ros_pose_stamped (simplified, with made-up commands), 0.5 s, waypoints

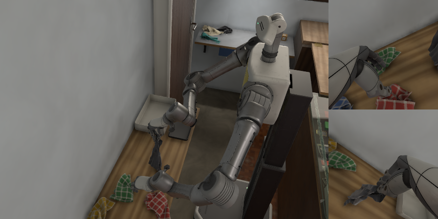R 517 209 231, 0 0 -100, 100 0 0, 0, tips 17 40 135, 25 53 135, 6 52 136, -11 51 132. L 503 425 91, 0 -25 -97, -100 0 0, 57, tips 13 -14 134, 25 -88 135, 6 -88 136, -11 -88 131. Base. Camera 178 1222 1371, 21 -72 -66, -96 -29 1
right_pose: {position: {x: 0.5169, y: 0.2093, z: 0.2313}, orientation: {x: -0.706, y: -0.708, z: 0.002, w: 0.001}}
right_gripper: {position: 0.0000}
right_thumb: {thumb_x: 0.0167, thumb_y: 0.0401, thumb_z: 0.1351}
right_index: {index_x: 0.0245, index_y: 0.0527, index_z: 0.1352}
right_middle: {middle_x: 0.0063, middle_y: 0.0525, middle_z: 0.1363}
right_ring: {ring_x: -0.0111, ring_y: 0.0512, ring_z: 0.1317}
left_pose: {position: {x: 0.5035, y: 0.4248, z: 0.0908}, orientation: {x: 0.703, y: -0.700, z: 0.089, w: 0.090}}
left_gripper: {position: 0.0573}
left_thumb: {thumb_x: 0.0126, thumb_y: -0.0142, thumb_z: 0.1338}
left_index: {index_x: 0.0246, index_y: -0.0875, index_z: 0.1354}
left_middle: {middle_x: 0.0064, middle_y: -0.0878, middle_z: 0.1356}
left_ring: {ring_x: -0.0113, ring_y: -0.0882, ring_z: 0.1315}
base: {forward: 0.0000, left: 0.0000, turn_left: 0.000}

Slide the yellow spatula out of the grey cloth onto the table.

right_pose: {position: {x: 0.5181, y: 0.2176, z: 0.2476}, orientation: {x: -0.706, y: -0.708, z: 0.002, w: 0.002}}
right_gripper: {position: 0.0001}
right_thumb: {thumb_x: 0.0197, thumb_y: 0.0646, thumb_z: 0.1259}
right_index: {index_x: 0.0216, index_y: 0.0409, index_z: 0.1304}
right_middle: {middle_x: 0.0057, middle_y: 0.0448, middle_z: 0.1323}
left_pose: {position: {x: 0.4967, y: 0.4292, z: 0.0829}, orientation: {x: 0.691, y: -0.690, z: 0.153, w: 0.153}}
left_gripper: {position: 0.0576}
left_thumb: {thumb_x: 0.0124, thumb_y: -0.0145, thumb_z: 0.1337}
left_index: {index_x: 0.0246, index_y: -0.0871, index_z: 0.1354}
left_middle: {middle_x: 0.0064, middle_y: -0.0879, middle_z: 0.1356}
left_ring: {ring_x: -0.0113, ring_y: -0.0878, ring_z: 0.1315}
